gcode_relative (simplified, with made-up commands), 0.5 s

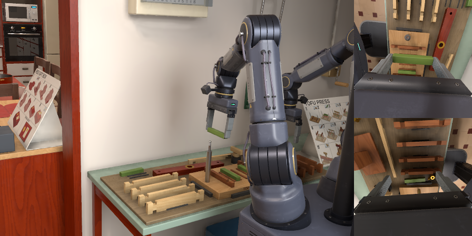R 434 -265 953, 0 0 -100, -100 -4 0, 110. L 432 81 1018, 0 11 -99, 100 -1 0, 95. Base. Camera -591 919 1402, 81 -53 -25, -53 -84 5

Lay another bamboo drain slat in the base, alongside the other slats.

T1 G91 G1 X0.1 Y-0.3 Z-0.1
T2 G91 G1 X-15.3 Y-25.5 Z-116.8 A0.5 B-0.1 C0.2 S79.7
